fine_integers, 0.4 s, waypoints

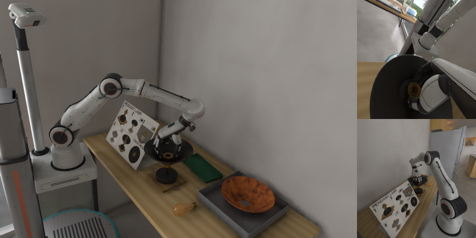R 517 -258 167, 3 -4 -100, -84 54 -5, 48, tips 21 30 176, 34 99 178, 9 101 178, -15 61 79, -31 59 73. Camera -58 -1252 905, 48 77 -42, 86 -50 8
51668,-25848,16725,-14925,27504,-735,4833,2143,3010,17638,3378,9881,17831,900,10065,17778,-1461,6135,7923,-3102,5909,7260

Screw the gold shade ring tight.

51672,-25709,16732,-14986,27376,-650,4790,2149,2899,17640,3386,9994,17831,905,10179,17783,-1498,6192,7866,-3029,5900,7277
